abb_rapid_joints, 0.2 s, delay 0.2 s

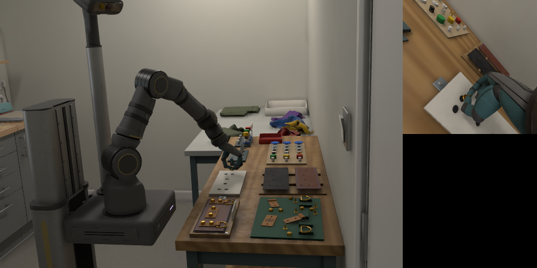R joints -43 23 16 107 -47 44 89, 357 343 28, -12 0 -99, 99 1 -12, 0, tips 15 33 90, 16 45 92, 6 37 57. Torso joints 525. Base. Camera 585 -1309 546, -19 96 -22, 98 19 -6
MoveAbsJ [-42.5,22.8,16.3,106.8,-47.4,43.7,89.4], vmax, fine, tool0;
g_MoveTo 0.0;
Set_thumb [15.1,32.6,90.0];
Set_index [15.9,45.1,91.6];
Set_middle [5.5,36.5,56.7];
Set_torso [524.9];
Set_base [0.0,0.0,0.0];

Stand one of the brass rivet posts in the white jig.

MoveAbsJ [-43.1,24.3,15.4,107.4,-49.1,42.1,91.4], vmax, fine, tool0;
Set_thumb [15.9,34.8,88.9];
Set_index [16.5,42.3,90.0];
Set_middle [5.5,37.1,56.3];
Set_base [-0.1,0.0,0.0];
